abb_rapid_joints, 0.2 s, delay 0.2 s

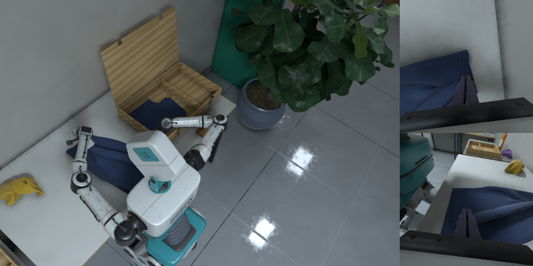R joints 48 82 -60 125 -55 55 -67, 334 -165 877, -1 77 -64, 100 2 0, 3. L joints 95 -3 -104 47 86 -64 137, 679 -17 861, 41 -7 -91, 91 -8 42, 4. Torso joints 285. Base. Camera -321 504 2528, 26 -52 -82, -78 -61 13
T_ROB_R: MoveAbsJ [48.4,82.3,-59.7,124.6,-55.5,55.5,-66.6], vmax, fine, tool0;
T_ROB_R: g_MoveTo 3.2;
T_ROB_L: MoveAbsJ [94.5,-2.6,-104.0,46.6,86.3,-64.2,137.4], vmax, fine, tool0;
T_ROB_L: g_MoveTo 3.7;
Set_torso [284.9];
Set_base [0.0,0.0,0.0];

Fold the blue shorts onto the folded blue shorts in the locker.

T_ROB_R: MoveAbsJ [48.4,87.6,-57.8,122.1,-48.5,60.0,-73.0], vmax, fine, tool0;
T_ROB_R: g_MoveTo 66.7;
T_ROB_L: MoveAbsJ [94.5,-8.6,-102.5,39.6,86.4,-66.0,135.9], vmax, fine, tool0;
T_ROB_L: g_MoveTo 61.3;
